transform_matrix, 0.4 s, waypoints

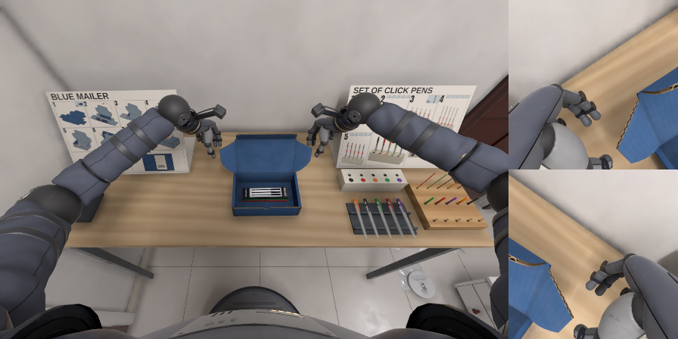R 592 -202 144, -21 17 -96, 97 11 -20, 46, tips 15 16 124, 24 77 125, 6 78 125, -10 41 65, -22 39 59. L 587 129 144, -21 -18 -96, -98 8 19, 46, tips 15 -17 124, 24 -77 125, 7 -77 125, -10 -40 66, -22 -40 59. Base. Head 0 54. Camera 123 0 672, 58 0 -81, 0 -100 0
right matrix: -0.069 0.974 -0.214 0.592 0.980 0.107 0.169 -0.202 0.188 -0.198 -0.962 0.144; gripper: 0.046; thumb: 0.015 0.016 0.124; index: 0.024 0.077 0.125; middle: 0.006 0.078 0.125; ring: -0.010 0.041 0.065; little: -0.022 0.039 0.059
left matrix: -0.045 -0.978 -0.206 0.587 -0.980 0.083 -0.179 0.129 0.192 0.194 -0.962 0.144; gripper: 0.046; thumb: 0.015 -0.017 0.124; index: 0.024 -0.077 0.125; middle: 0.007 -0.077 0.125; ring: -0.010 -0.040 0.066; little: -0.022 -0.040 0.059
base: 0.000 0.000 0.000
head: -0.002 0.948

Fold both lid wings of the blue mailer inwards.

right matrix: -0.354 0.920 -0.168 0.601 0.928 0.368 0.060 -0.202 0.117 -0.135 -0.984 0.139; index: 0.024 0.076 0.125; middle: 0.006 0.077 0.125; little: -0.021 0.039 0.059
left matrix: -0.331 -0.930 -0.161 0.597 -0.937 0.344 -0.062 0.128 0.113 0.130 -0.985 0.139; little: -0.021 -0.040 0.059
